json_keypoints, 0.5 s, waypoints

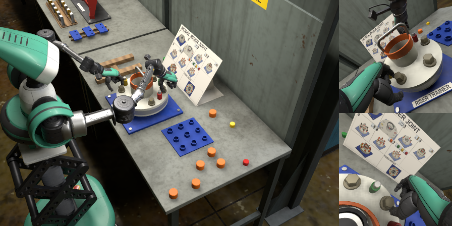R 673 7 953, -9 3 -100, 100 1 -9, 26, tips 10 18 124, 15 75 125, 6 43 74, -10 40 66, -21 39 60. L 435 142 957, 12 -7 -99, -99 -1 -12, 27, tips 15 -19 124, 14 -79 125, 6 -43 74, -10 -40 66, -21 -39 60. Base. Camera -22 -1310 2220, 34 63 -70, 88 -48 -1
{"right": {"points": [683.4, 2.9, 1072.6, 650.0, 6.6, 955.1, 695.9, 7.3, 951.1], "thumb": [9.7, 18.1, 123.7], "index": [15.0, 74.9, 125.2], "middle": [6.5, 43.3, 74.1], "ring": [-9.8, 40.5, 66.0], "little": [-21.4, 38.6, 59.8]}, "left": {"points": [421.3, 150.5, 1075.6, 412.2, 141.8, 954.0, 458.7, 142.3, 959.5], "thumb": [15.3, -19.1, 124.3], "index": [13.6, -78.5, 125.0], "middle": [6.4, -43.5, 74.3], "ring": [-9.9, -40.5, 65.9], "little": [-21.5, -38.8, 59.6]}, "base": [0.0, 0.0, 0.000]}

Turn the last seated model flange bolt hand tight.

{"right": {"points": [692.8, 35.9, 1072.8, 661.6, 39.8, 955.0, 703.6, 40.4, 951.5], "thumb": [21.5, 22.8, 124.5], "index": [14.9, 74.4, 125.2], "middle": [5.7, 43.8, 73.9], "ring": [-9.8, 40.5, 65.7], "little": [-21.0, 39.1, 59.5]}, "left": {"points": [412.8, 114.4, 1074.6, 406.1, 106.4, 953.2, 448.6, 106.4, 958.3], "thumb": [15.4, -19.0, 124.3], "index": [16.6, -69.4, 125.3], "middle": [6.3, -43.4, 73.1], "ring": [-9.9, -40.4, 65.4], "little": [-21.2, -38.8, 59.7]}, "base": [0.5, -0.1, 0.000]}
